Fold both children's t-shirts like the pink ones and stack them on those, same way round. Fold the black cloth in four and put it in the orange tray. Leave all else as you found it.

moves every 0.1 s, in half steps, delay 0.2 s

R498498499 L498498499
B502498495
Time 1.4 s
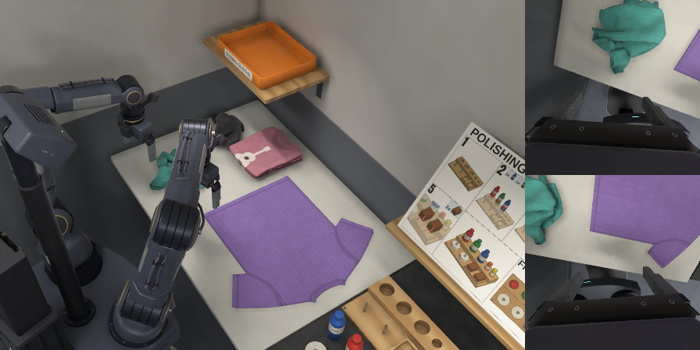C545 R467795518500600500576500435110e463732440 L416806573500600500576500435110e349733535

B506493481
B512486463
B516481448
B519477438
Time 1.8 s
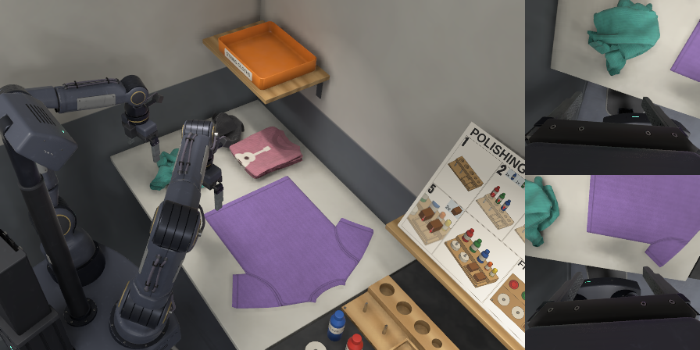C545 R471795515500600500574500432110e464732438 L421806572500600500574500433110e352733536

R502500497 B519477438
B517478442
B513484456
L495498497 B508490472
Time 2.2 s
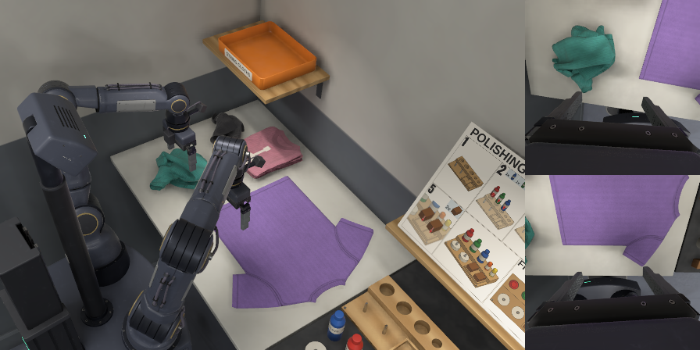C545 R494796497499600500559500419110e471732422 L456806563500600500559500419110e382733541

hold
hold
hold
hold
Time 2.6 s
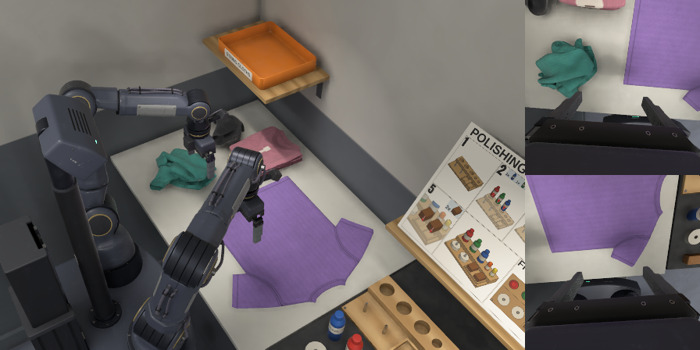C545 R498795492499600500555500416110e472732418 L464806559500600500555500417110e389733541

hold
hold
hold
R498514490500486500495 L501510494500514500495
R497530481501470498490 L504522491500530500490
